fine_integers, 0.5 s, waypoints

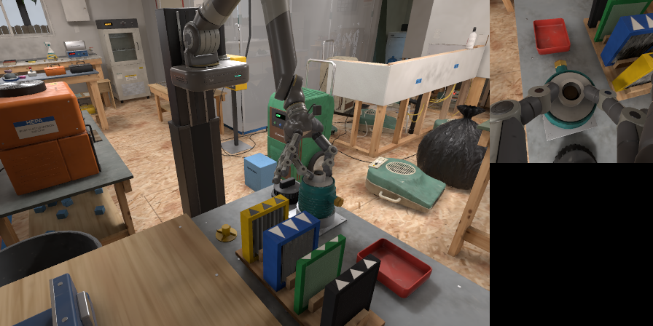R 711 -33 157, 70 -26 -66, -31 -95 4, 32, tips 0 -28 175, 30 111 168, 0 26 178, -30 112 167. Camera 1155 -592 536, -73 52 -45, 59 80 -4
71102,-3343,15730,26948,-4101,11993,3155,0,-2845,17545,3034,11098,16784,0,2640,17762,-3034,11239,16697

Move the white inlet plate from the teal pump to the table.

71104,-3381,17471,26941,-4226,11922,1687,0,-1970,17284,3034,10036,17348,0,1306,17341,-3034,9970,17458
